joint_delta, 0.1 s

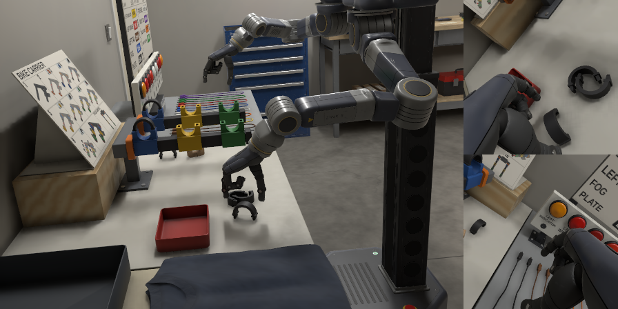R joints 67 80 -83 117 50 -66 54, 509 -220 220, 19 8 -98, 98 1 19, 49, tips 15 3 124, 15 90 126, 6 44 74, -10 40 66, -21 40 59. L joints 87 64 -85 79 86 -59 -38, 472 454 65, 0 0 -100, -92 39 0, 52, tips 15 -1 125, 15 -92 125, 6 -44 74, -10 -40 66, -21 -39 59. Torso joints 575. Base. Camera 510 1534 560, -2 -94 -34, -100 5 -8

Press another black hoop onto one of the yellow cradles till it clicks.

R500500500500500500500501t500500500i500500500m500500499r500500500l500500500 L497490497490496506491493t500496500i500506500m500500500r500500500l500500500 B500500500
